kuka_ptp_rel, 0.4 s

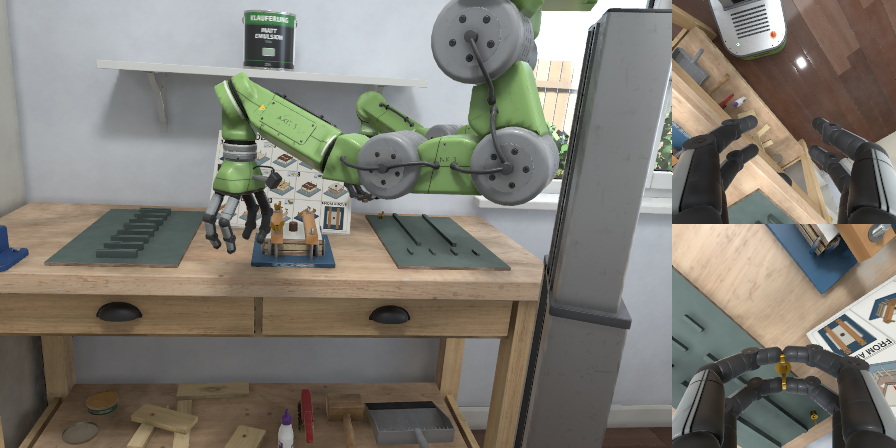R joints 37 -23 89 42 51 -137 32, 403 -442 993, -1 -1 -100, 95 -30 0, 0, tips 18 -8 130, 18 7 130, -18 7 130, -18 -8 130. L joints -10 -22 93 40 56 -143 -39, 482 126 1024, 0 -1 -100, 25 97 0, 60, tips 18 38 147, 18 -38 147, -18 -38 146, -18 38 146. Torso joints 795. Base. Camera 20 953 1323, 30 -91 -27, -94 -33 6

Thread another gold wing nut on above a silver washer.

R: PTP_REL {A1 -13.74, A2 9.95, A3 -0.10, A4 -10.32, A5 -0.62, A6 0.84, A7 13.15}
L: GRIP(60.0)
